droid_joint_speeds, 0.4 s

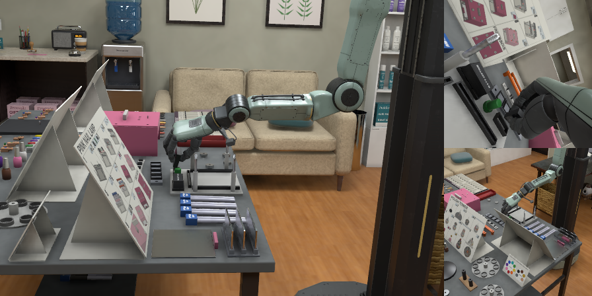R joints -2 3 86 -30 -37 2, 656 -48 74, 28 -44 -85, 96 16 23, 10, tips 20 41 148, 31 71 150, 7 70 150, -13 52 68. Torso joints 748. Base. Camera 677 1608 577, -10 -96 -27, -100 9 4

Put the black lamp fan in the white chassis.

[0.00, -0.09, -0.09, -0.41, 0.35, 0.49, 1.00, 0.000, 0.000, 0.000, 0.000, -0.004, -0.002, 0.000, 0.000, 0.000, 0.000, 0.000, 0.000, 0.000, 0.000, 0.000, 0.000]
